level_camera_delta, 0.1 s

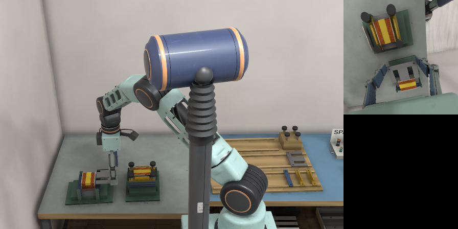R -216 1078 1380, -1 100 0, 8 0 -100, 96. Base. Camera 1170, 0 52 85, 100 1 0

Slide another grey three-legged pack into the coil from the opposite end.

R499504500500500500491 B500500500
